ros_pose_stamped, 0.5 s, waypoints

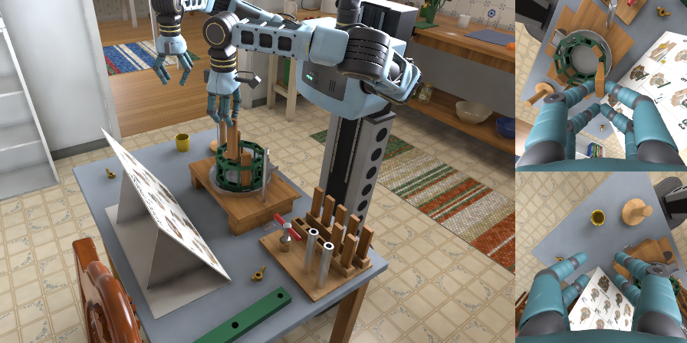R 503 -248 291, 0 0 -100, -81 59 0, 36, tips 19 -26 131, 19 26 131, -19 26 131, -19 -26 131. L 500 57 291, -2 -1 -100, 81 59 -2, 7, tips 19 10 131, 19 -13 131, -19 -7 129, -19 5 129. Base. Camera 908 786 734, -47 -66 -59, -83 56 4
right_pose: {position: {x: 0.5034, y: -0.2483, z: 0.2911}, orientation: {x: -0.452, y: 0.892, z: 0.000, w: 0.002}}
right_gripper: {position: 0.0357}
right_thumb: {thumb_x: 0.0188, thumb_y: -0.0261, thumb_z: 0.1314}
right_index: {index_x: 0.0186, index_y: 0.0257, index_z: 0.1311}
right_middle: {middle_x: -0.0186, middle_y: 0.0259, middle_z: 0.1309}
right_ring: {ring_x: -0.0186, ring_y: -0.0264, ring_z: 0.1311}
left_pose: {position: {x: 0.5002, y: 0.0567, z: 0.2906}, orientation: {x: -0.451, y: -0.892, z: 0.008, w: 0.005}}
left_gripper: {position: 0.0072}
left_thumb: {thumb_x: 0.0186, thumb_y: 0.0101, thumb_z: 0.1310}
left_index: {index_x: 0.0186, index_y: -0.0133, index_z: 0.1310}
left_middle: {middle_x: -0.0186, middle_y: -0.0073, middle_z: 0.1293}
left_ring: {ring_x: -0.0186, ring_y: 0.0051, ring_z: 0.1292}
base: {forward: 0.0000, left: 0.0000, turn_left: 0.000}

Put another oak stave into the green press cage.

right_pose: {position: {x: 0.5032, y: -0.2483, z: 0.2911}, orientation: {x: -0.452, y: 0.892, z: 0.000, w: 0.002}}
right_gripper: {position: 0.0365}
right_index: {index_x: 0.0186, index_y: 0.0264, index_z: 0.1312}
right_middle: {middle_x: -0.0186, middle_y: 0.0262, middle_z: 0.1313}
right_ring: {ring_x: -0.0186, ring_y: -0.0263, ring_z: 0.1310}
left_pose: {position: {x: 0.4999, y: 0.0572, z: 0.2779}, orientation: {x: -0.451, y: -0.892, z: 0.009, w: 0.003}}
left_gripper: {position: 0.0000}
left_thumb: {thumb_x: 0.0186, thumb_y: 0.0022, thumb_z: 0.1278}
left_index: {index_x: 0.0186, index_y: 0.0002, index_z: 0.1254}
left_middle: {middle_x: -0.0186, middle_y: 0.0002, middle_z: 0.1257}
left_ring: {ring_x: -0.0186, ring_y: -0.0023, ring_z: 0.1257}
base: {forward: -0.0001, left: 0.0002, turn_left: 0.000}
